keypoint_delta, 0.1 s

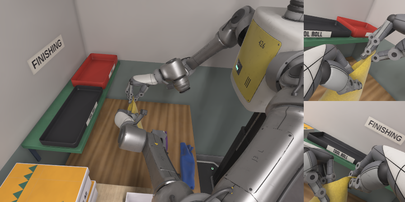R -69 514 582, -38 91 -16, -92 -38 6, 0, tips 18 46 135, 25 55 136, 6 50 133, -11 51 131. L -55 566 544, 40 57 71, 87 0 -49, 0, tips 17 -42 135, 18 -56 136, 7 -47 76, -11 -43 68. Base. Camera 885, 3 66 75, 100 -4 0

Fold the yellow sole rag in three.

R500500500t503520492i497488495m501499500r500500500 Lt501494498i501506498m500500501r500500500
